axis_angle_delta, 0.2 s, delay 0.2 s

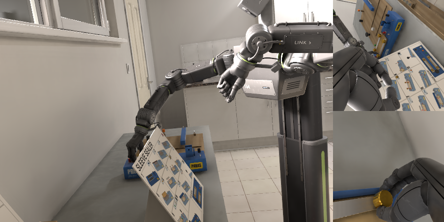R 603 -265 83, -1 0 -100, 94 34 -2, 16, tips 10 25 104, 21 54 106, 5 53 105, -8 34 53, -17 33 48. L 471 268 368, 57 -2 -82, 34 92 21, 0, tips 15 -31 91, 16 -48 92, 6 -37 62, -8 -34 56, -18 -33 50. Base. Camera 1009 1032 535, -40 -90 -18, -90 42 -13

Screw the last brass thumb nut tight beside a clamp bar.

right position: 0.1 0.1 0.1; rotation: 0.00 -0.02 -1.00 48.4; gripper: 0.1; thumb: 0.5 1.3 -0.4; index: -0.1 -1.0 -0.3; middle: 0.0 -0.7 -0.3; ring: 0.0 0.0 -0.3; little: 0.0 0.0 -0.2
left position: -0.1 0.0 0.0; rotation: 0.08 -1.00 -0.01 0.1; thumb: 0.0 0.0 0.0; index: 0.0 0.0 0.0; middle: 0.0 0.0 0.0; ring: 0.0 0.0 0.0; little: 0.0 0.0 0.0
base: 0.0 0.0 0.0
